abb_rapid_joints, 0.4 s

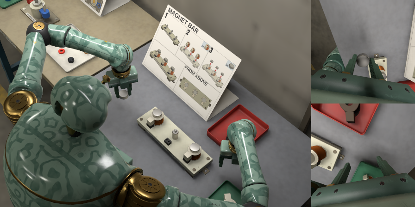R joints 68 58 -66 105 111 -112 49, 463 -314 86, 1 0 -100, 51 -86 1, 78. L joints 104 43 -104 113 122 -96 154, 436 180 142, 0 0 -100, 83 -56 -1, 37. Torso joints 351. Base. Camera -321 -590 1448, 48 39 -79, 62 -78 0
T_ROB_R: MoveAbsJ [67.5,57.7,-66.5,104.7,111.2,-112.3,49.4], vmax, fine, tool0;
T_ROB_R: g_MoveTo 77.7;
T_ROB_L: MoveAbsJ [104.4,42.8,-103.8,112.6,121.7,-96.5,153.7], vmax, fine, tool0;
T_ROB_L: g_MoveTo 36.8;
Set_torso [350.8];
Set_base [0.0,0.0,0.0];

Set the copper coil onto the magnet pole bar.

T_ROB_R: MoveAbsJ [58.3,76.6,-63.6,121.4,108.7,-102.5,35.2], vmax, fine, tool0;
T_ROB_L: MoveAbsJ [104.5,42.8,-103.8,112.6,121.7,-96.5,153.8], vmax, fine, tool0;
T_ROB_L: g_MoveTo 19.8;
Set_base [-0.1,0.0,0.0];
